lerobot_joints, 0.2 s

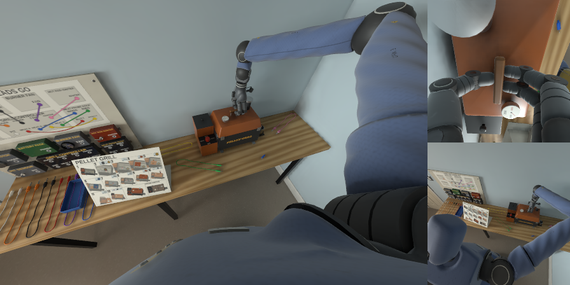R joints 103 44 -119 93 -70 8 -46, 817 -359 221, 0 0 -100, -100 -6 0, 11, tips 0 -17 158, 15 16 160, -15 16 160. Torso joints 866. Base. Head -14 52. Camera 131 -26 845, 60 -15 -79, -25 -97 0
{"j1.pos": 103.1, "j2.pos": 44.0, "j3.pos": -118.6, "j4.pos": 92.6, "j5.pos": -70.2, "j6.pos": 8.4, "j7.pos": -45.7, "grip.pos": 7, "thumb_x.pos": 0.0, "thumb_y.pos": -17.5, "thumb_z.pos": 158.0, "index_x.pos": 15.2, "index_y.pos": 15.8, "index_z.pos": 159.9, "middle_x.pos": -15.2, "middle_y.pos": 15.8, "middle_z.pos": 159.6, "t1.pos": 866.3, "forward.pos": 0.0, "left.pos": 0.0, "turn_left.pos": 0.0, "pan.pos": -14.4, "tilt.pos": 51.6}

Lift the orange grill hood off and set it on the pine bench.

{"j1.pos": 103.1, "j2.pos": 44.0, "j3.pos": -118.6, "j4.pos": 92.5, "j5.pos": -70.2, "j6.pos": 8.4, "j7.pos": -45.7, "grip.pos": 0, "thumb_x.pos": 0.0, "thumb_y.pos": 0.7, "thumb_z.pos": 145.8, "index_x.pos": 15.2, "index_y.pos": -2.7, "index_z.pos": 149.7, "middle_x.pos": -15.2, "middle_y.pos": -2.6, "middle_z.pos": 150.5, "t1.pos": 866.3, "forward.pos": 0.0, "left.pos": 0.0, "turn_left.pos": 0.0, "pan.pos": -14.4, "tilt.pos": 51.6}
